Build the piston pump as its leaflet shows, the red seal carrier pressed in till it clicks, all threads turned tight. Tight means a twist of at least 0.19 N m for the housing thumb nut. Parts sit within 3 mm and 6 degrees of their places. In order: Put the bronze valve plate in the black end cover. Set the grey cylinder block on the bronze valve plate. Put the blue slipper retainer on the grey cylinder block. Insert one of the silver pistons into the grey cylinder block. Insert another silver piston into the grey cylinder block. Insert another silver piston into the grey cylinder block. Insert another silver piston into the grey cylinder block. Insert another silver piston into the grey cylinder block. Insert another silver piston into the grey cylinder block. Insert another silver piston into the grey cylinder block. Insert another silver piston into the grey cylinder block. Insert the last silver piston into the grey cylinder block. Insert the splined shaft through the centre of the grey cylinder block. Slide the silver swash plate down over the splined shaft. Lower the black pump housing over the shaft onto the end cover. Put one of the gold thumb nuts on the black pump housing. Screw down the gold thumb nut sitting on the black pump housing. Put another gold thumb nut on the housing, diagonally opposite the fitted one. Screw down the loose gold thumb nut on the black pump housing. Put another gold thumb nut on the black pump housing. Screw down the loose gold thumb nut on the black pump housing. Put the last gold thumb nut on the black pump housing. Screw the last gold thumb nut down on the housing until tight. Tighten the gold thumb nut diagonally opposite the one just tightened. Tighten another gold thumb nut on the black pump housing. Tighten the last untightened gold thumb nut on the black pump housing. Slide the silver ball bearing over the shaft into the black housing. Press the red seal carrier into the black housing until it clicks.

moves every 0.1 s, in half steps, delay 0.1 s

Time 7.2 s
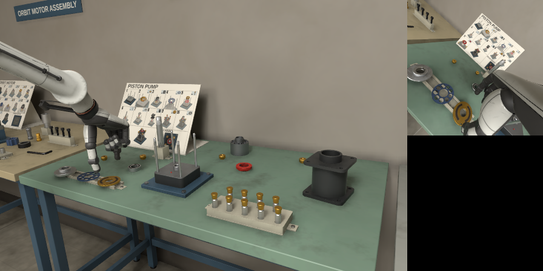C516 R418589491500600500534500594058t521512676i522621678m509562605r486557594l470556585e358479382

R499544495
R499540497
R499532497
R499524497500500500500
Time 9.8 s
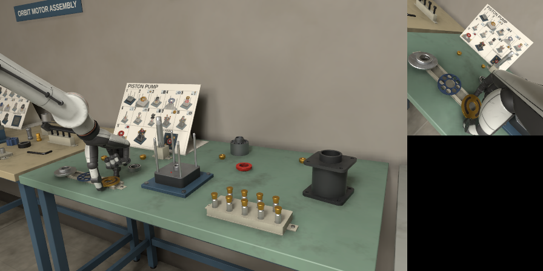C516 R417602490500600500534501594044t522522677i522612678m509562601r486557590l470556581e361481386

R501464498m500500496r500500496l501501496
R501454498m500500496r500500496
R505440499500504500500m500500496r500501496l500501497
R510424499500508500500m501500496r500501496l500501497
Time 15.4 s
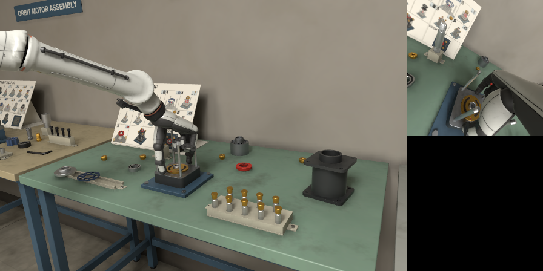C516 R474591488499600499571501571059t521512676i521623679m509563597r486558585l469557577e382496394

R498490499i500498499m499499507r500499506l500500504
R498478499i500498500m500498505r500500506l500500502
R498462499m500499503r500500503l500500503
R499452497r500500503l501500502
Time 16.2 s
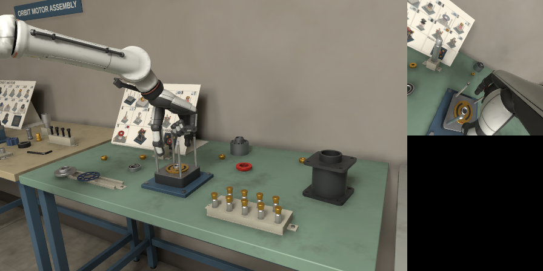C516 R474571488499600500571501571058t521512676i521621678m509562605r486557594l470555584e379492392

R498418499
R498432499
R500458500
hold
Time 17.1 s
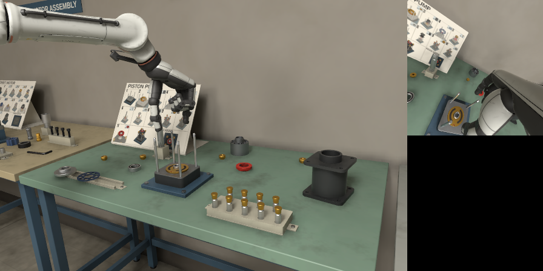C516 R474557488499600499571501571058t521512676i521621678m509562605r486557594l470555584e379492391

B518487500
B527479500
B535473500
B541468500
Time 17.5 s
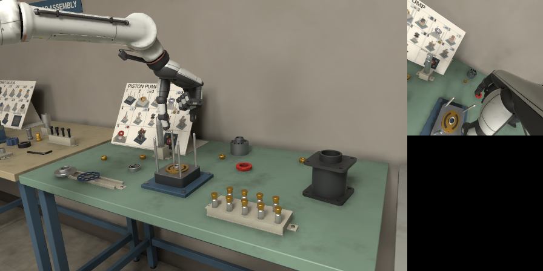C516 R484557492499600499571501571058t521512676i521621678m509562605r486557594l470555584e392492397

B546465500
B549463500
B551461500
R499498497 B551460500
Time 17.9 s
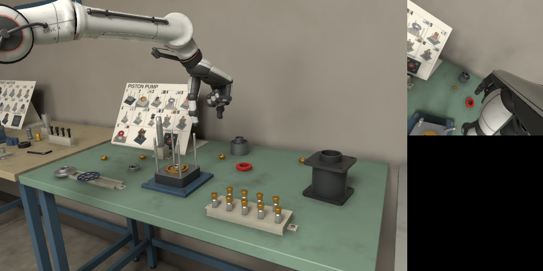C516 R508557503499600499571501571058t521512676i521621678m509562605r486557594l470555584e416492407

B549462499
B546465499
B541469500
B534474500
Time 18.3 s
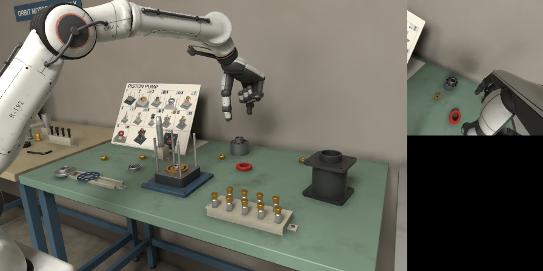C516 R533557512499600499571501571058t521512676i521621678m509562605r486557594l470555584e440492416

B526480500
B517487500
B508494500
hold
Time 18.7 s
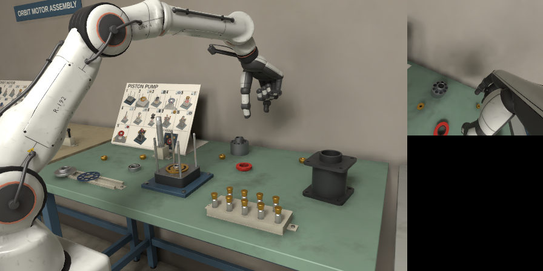C516 R545557517499600499571501571058t521512676i521621678m509562605r486557594l470555584e449491420

hold
hold
hold
R495494509t501502500i500499500
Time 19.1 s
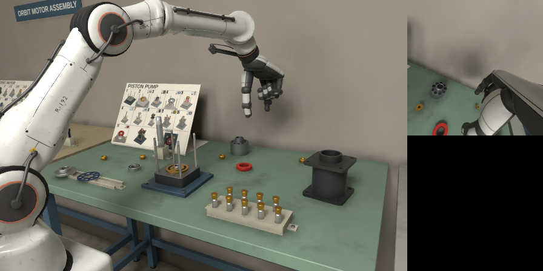C516 R544557517499600499571501571058t521512676i521621678m509562605r486557594l470555584e449492420

R491490520t501506500i500495500m500500498r500501498l500501499
R485498533500498500500t500502500i500499500m500501500r500501500l500501500
R482508543500496500500t500499500m500500501
R477518554501494498500r500500501l500500501
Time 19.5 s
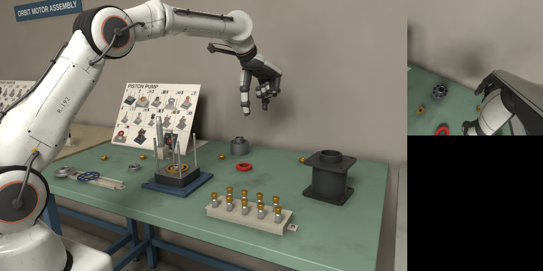C516 R542557523499600499570501571054t521515676i521618678m509562604r486558593l470556584e450494424

R472526563501492498500
R470534571500492500500
R470540575503492499500
R472550572503492499500
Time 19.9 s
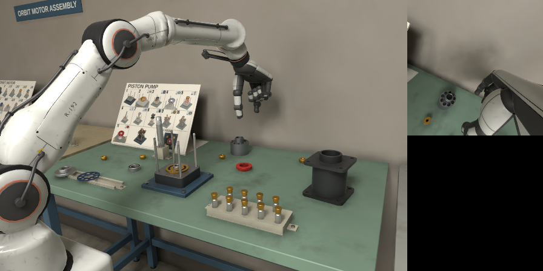C516 R537563537499600499566502575056t521513676i521619678m509562606r486557594l469556585e451502433

R474558564503492499500
R480560546503492499500
R486558531
R494550515503498499500
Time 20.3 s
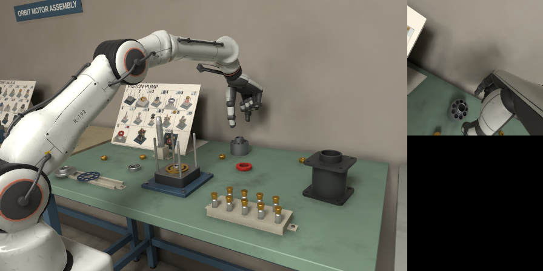C516 R532576550499600499561501579056t521513676i521619678m509562606r486557594l469556585e452510440

R497540505
R498522499
R499506497
hold
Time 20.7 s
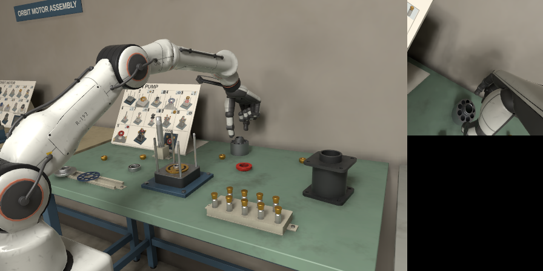C516 R531584552499600499561501579056t521513676i521619678m509562606r486557594l469556585e452511441

hold
hold
R499512497
R499526497
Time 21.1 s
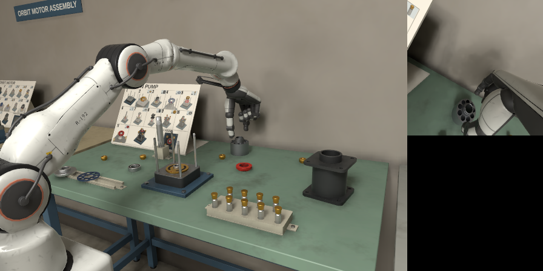C516 R531584552499600500561500579056t521513676i521619678m509562606r486557594l469556585e453511441

R499534497
R497532498501500498500
R497528498
R499522497
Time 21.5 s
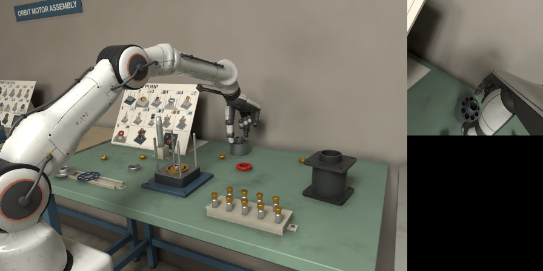C516 R531592552500600500561500579056t521513676i521619678m509562606r486557594l469556585e453511441

R499518497500502500500
R499514497
hold
hold
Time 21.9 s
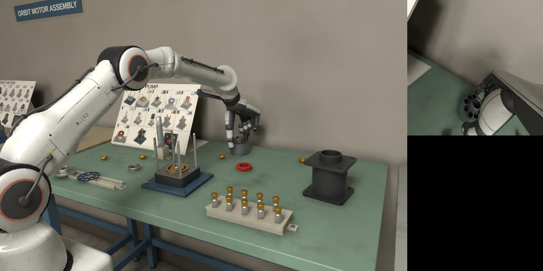C516 R531595551500600500561500579056t521513676i521619678m509562606r486557594l469556585e453512441

hold
Rt500506500i500496500
hold
Ri500496500
Rt500504500i500495500
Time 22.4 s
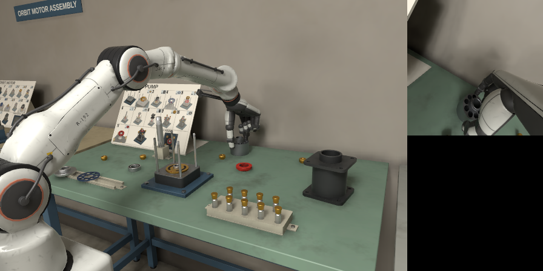C516 R531595551500600500561500579050t521518676i521616678m509562606r486557594l469556585e453512441

Rt500504500i500495500
Rt500504500i500495500
Rt500499500i500501500
Rt501512499i501487499m500500498r500500498l501500498
Rt502526496i503473495m500499495r500500496l501500496
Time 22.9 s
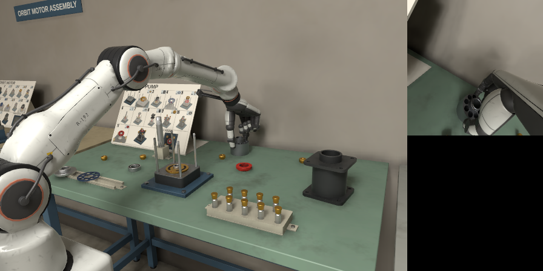C516 R531595551500600500561500579045t522521676i521613678m509562605r486557594l470556584e453512441

Rt502538492i504462491r500500496
R498492499m500500495r500500496l501501496
R497480498t502538491i504461491m501500495r500500496l501501496
R498464496r500500496
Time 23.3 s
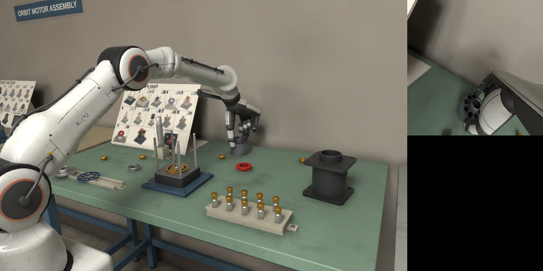C516 R531595551500600499562501579042t521523676i522611678m509561599r486557588l470557579e453512441

R498446496m500500496r499501496l500501497
R493428491t503538491m500500496r499501496l500501497
R485414482
R475410471500502500500m500500496r500501496l500501497
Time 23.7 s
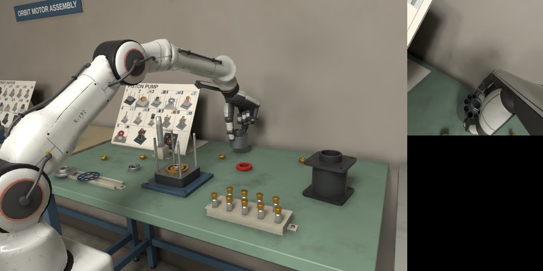C516 R529583550500600500562500579042t521523677i522611678m509561594r486558583l470558575e450506438

R465406461500504500500
R457414451500504500500m500501497r500502497l500501498
R450418443500504500500
R446426438497504501500m500502499r499502499
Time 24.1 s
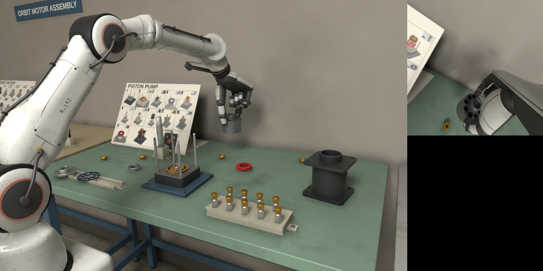C516 R521566540501600501564498577042t521523677i522611678m509562590r486559580l469559573e441491427

R442432433497504501500
R440438432497504501500
R439442429498504503500
R438446428496504502500
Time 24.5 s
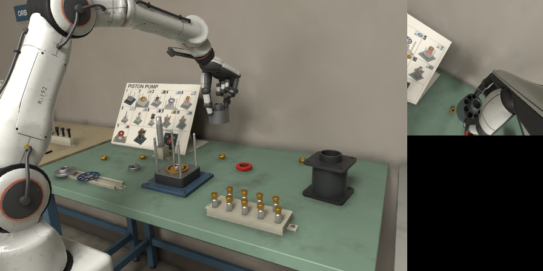C516 R508554525501600502567498574043t521523677i522611678m509563590r485560580l469559573e429479412

R436450427496504502500
R434456426497504501500
R435464425497504501500
R434474424496504502500
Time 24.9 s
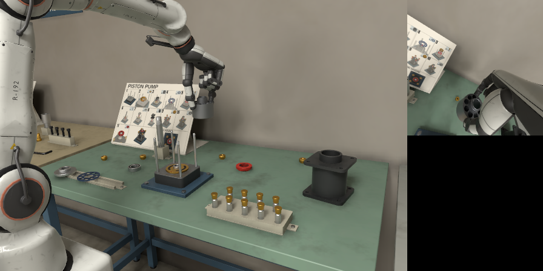C516 R493546510502600502569498572043t521523677i522611678m509563590r485560580l469559573e416473395

R434488426496504502500
R439506429496504502500
R448524439498504503500
R456544449498504503500
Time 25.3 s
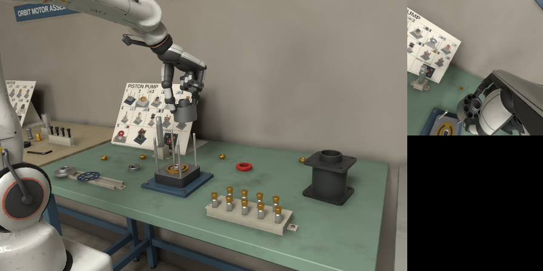C516 R480548495501600502572498570043t521523677i522611678m509563590r485560580l469559573e406471379

R466564459496504502500
R475578471
R483586481497502501500t504538491m500501499r500501499
R491578488
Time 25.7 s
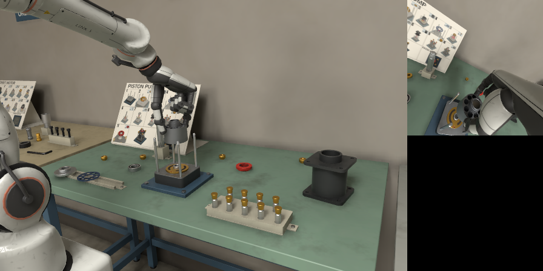C516 R474565488500600500573500568043t521523677i522611678m509564589r485560580l469559573e404471376

R497562494
R499546497
R499536497
R498518499
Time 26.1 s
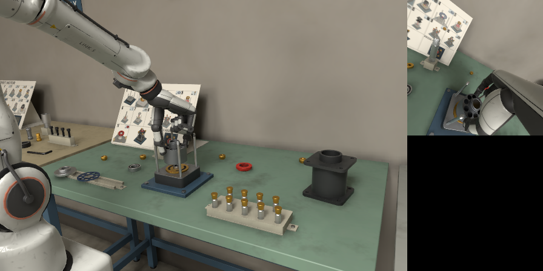C516 R474578488500600499573500568043t522523677i522611678m509564589r486561579l469559572e407471380

R500502500
R499494497
hold
hold
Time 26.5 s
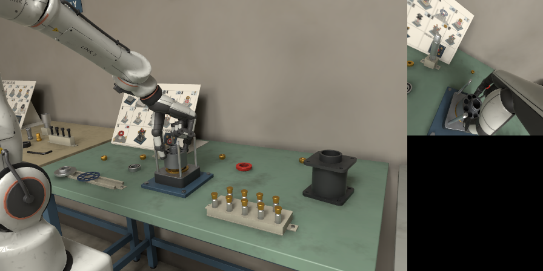C516 R474580488500600500573500568043t522523677i522611678m509564589r486561579l469559572e407471380

hold
R502496501
R503498502
R504498500
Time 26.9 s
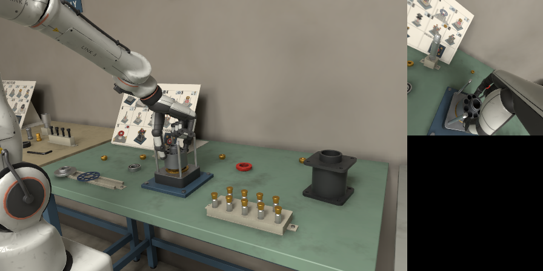C516 R474580488500600500573500568043t522523677i522611678m509564589r486561579l469559572e407471381

R501498498
R499500497
R498502499
R498502499500502500500
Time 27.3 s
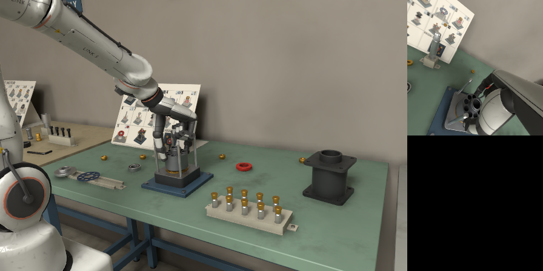C516 R474582488500600500573500568043t522523677i522611678m509564589r486561579l469559572e408471382

R499500497
R501496498
hold
hold
R499502497t502530494i503471494
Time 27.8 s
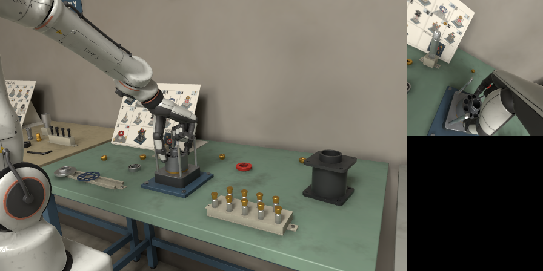C516 R474583488500600499574500568043t522523677i522611678m509564589r486561579l469559572e408471382

Rt501510499i501490499
Rt500499500i500501500
Rt500498500i500501500
Rt500498500i500501500
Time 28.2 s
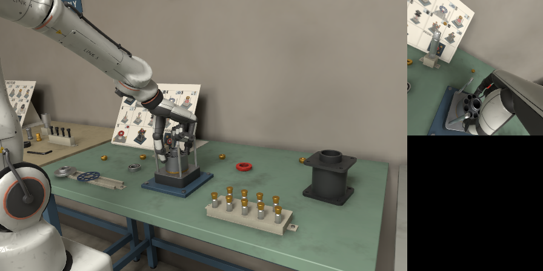C516 R474583488500600500574500568047t522520677i522613678m509564589r486561579l469559572e408471382

Rt500498500i500501500
Rt500494500i500505500m500499503r500499502l500499502
Rt500491500i500510500m500499508l500500504
Rt499494500i500508500m500499508r500497508l501497507
Ri500502500m500500509r500498506l502496506
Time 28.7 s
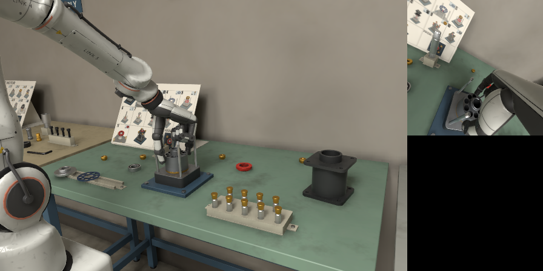C516 R474583488500600500574500568057t522513677i522621678m509563594r486560582l468559575e408471382

R501496498i500498500m500499508r500499504l501498506
R501484498m500499507r500500503l501499504
R500470500r500500503
R500456500t500501500m500500502r500500503l501500502
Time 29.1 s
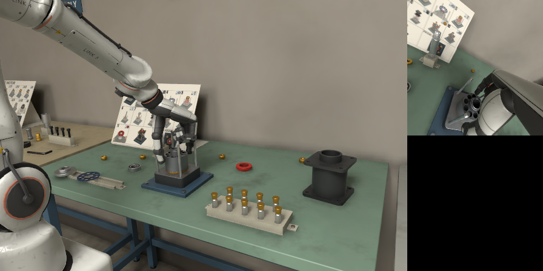C516 R474581488500600500574500567058t521512677i522621678m509562604r486558588l470555582e407471381

R499446497r500500503l500500502
R499432497r500500503
R501422498
R500428500r500499502
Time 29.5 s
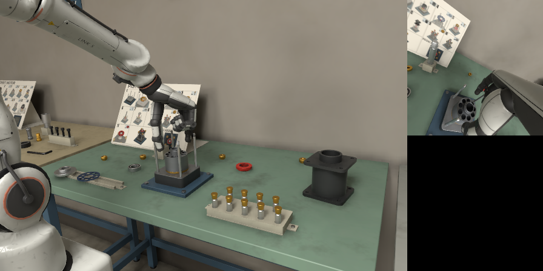C516 R474568488501600500574500567057t521513677i522620678m509562605r486558592l469555585e404471376

R500444500l501500500
R500468500
hold
hold
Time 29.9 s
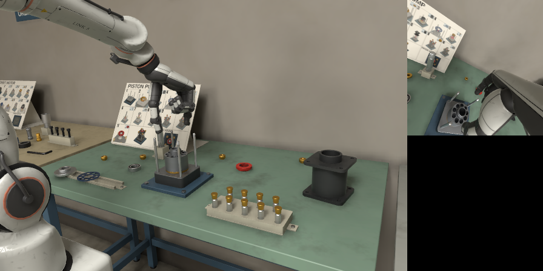C516 R474558488500600500574500567057t521513677i522620678m509562605r486557594l470555585e403472374

hold
R501498498
Rt500499500i500501500m500500501
Rt500493501i502508501m499501516
Rt500483501i507519501m498513545
